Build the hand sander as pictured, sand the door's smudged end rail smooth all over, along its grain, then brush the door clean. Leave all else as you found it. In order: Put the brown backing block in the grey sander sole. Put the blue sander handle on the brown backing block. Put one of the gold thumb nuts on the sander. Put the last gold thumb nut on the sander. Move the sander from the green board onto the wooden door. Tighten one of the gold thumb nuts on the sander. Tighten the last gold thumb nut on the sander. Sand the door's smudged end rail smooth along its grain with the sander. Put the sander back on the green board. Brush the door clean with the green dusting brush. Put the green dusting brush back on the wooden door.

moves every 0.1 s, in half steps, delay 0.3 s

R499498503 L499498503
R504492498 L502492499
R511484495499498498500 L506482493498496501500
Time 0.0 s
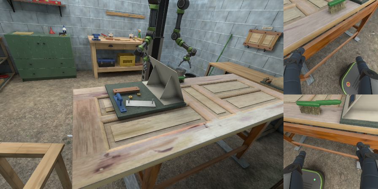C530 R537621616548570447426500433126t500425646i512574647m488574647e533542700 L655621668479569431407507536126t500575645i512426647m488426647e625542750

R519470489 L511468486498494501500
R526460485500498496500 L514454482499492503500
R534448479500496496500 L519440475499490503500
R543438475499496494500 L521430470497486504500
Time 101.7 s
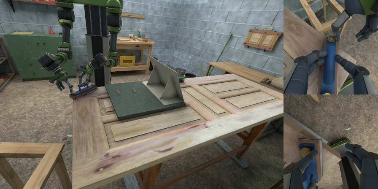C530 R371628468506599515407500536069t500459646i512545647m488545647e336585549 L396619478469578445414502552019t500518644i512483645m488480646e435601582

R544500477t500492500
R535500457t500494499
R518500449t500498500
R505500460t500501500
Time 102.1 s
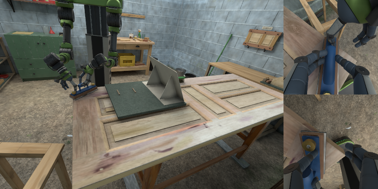C530 R377628470506599516407500536071t500456646i512545647m488545647e338586551 L396619478469577445414502552019t500518644i512483645m488481646e435601581

hold
Rt500502500
hold
hold
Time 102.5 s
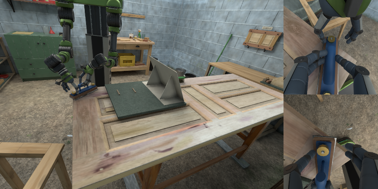C530 R382628463506598516407500536076t500452646i512545647m488545647e341580543 L396619478468578445414502552019t500518644i512484645m488481646e435601582

R499500507
R496500511
R487500502
R478500486
R467500478
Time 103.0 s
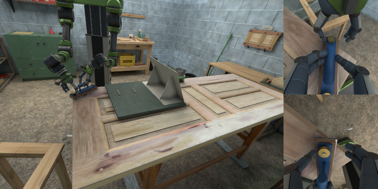C530 R382628462506599516407500536074t500454646i512545647m488545647e341579543 L396619478468578445414502552019t500518644i512484645m488481646e435601582

R462500480
R458500491
R457500507
R465500523t500503500
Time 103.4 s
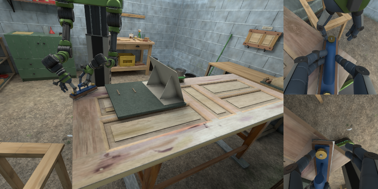C530 R379628461506599516407500536075t500453646i512545647m488545647e340579542 L396619478468578445414502552019t500518644i512484645m488481646e435601581

R472500535
R479500541t500504500
R489500543t500503500
R507500543t500501500
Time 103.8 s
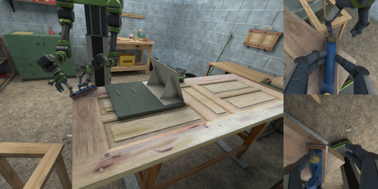C530 R372628460506599516407500536076t500451646i512545647m488545647e337580543 L396619478468578445414502552019t500518644i512484645m488481646e435601582

R526502541t500499500
R545502530
R555500514
R557500490
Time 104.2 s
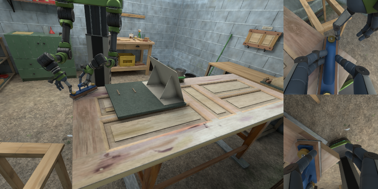C530 R369628467506599516407500536072t500455645i512545647m488545647e335585549 L396619478469577445414502552019t500518644i512483645m488481646e435601582

R551500471
R533500453
R517500448
R505498460
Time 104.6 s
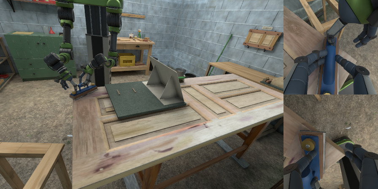C530 R377628470506599516407500536073t500454646i512545647m488545647e338586551 L396619478469578445414502552019t500518644i512484645m488481646e435601581

hold
hold
hold
R505500496500494500500t500504500i500496500m500496500
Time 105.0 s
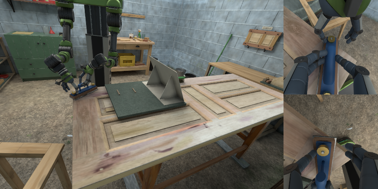C530 R382628463506598516407500536073t500454646i512545647m488545647e341580543 L396619478468578445414502552019t500518644i512484645m488481646e435601582

R512500492500486500500t500512500i500488500m500488500
R517498490500482500500t500512500
R517498490500480500500t500512500i500488500m500488500
R517496490500480500500t500508500i500492500m500492500
